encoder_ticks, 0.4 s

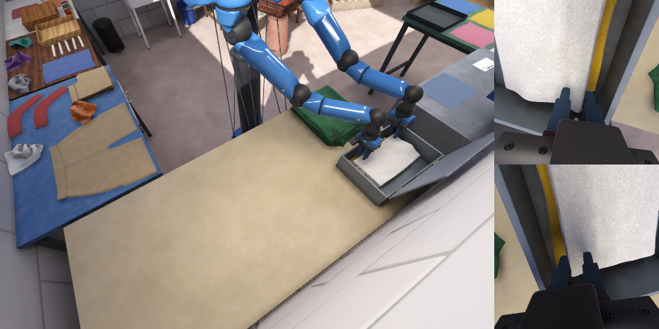R joints -19 46 51 -5 -89 -61, 695 -29 892, 17 -3 -98, 97 -18 18, 20. L joints -2 48 47 1 -86 -98, 733 183 892, 17 -3 -98, -97 18 -18, 20. Torso joints 666. Base. Camera 773 -789 1792, -41 32 -85, 69 72 -6
1837,2577,2628,1992,1040,1350,20,2021,2598,2588,2064,1072,932,20,666,0,0,2048

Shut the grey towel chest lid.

1836,2579,2673,1992,992,1346,20,2021,2600,2634,2064,1023,934,20,666,0,0,2048
